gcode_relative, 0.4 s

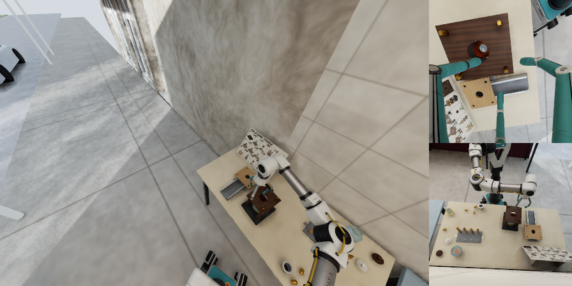R 560 18 261, 1 -1 -100, -39 92 -1, 87, tips 0 -50 199, 44 25 199, -43 25 199. Base. Camera 60 36 1149, 60 35 -71, 50 -87 0

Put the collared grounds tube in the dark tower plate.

G91 G1 X0.0 Y0.0 Z0.0 A0.0 B0.0 C0.0 S88.1
M100 (base) 0.0 -0.2 -0.1
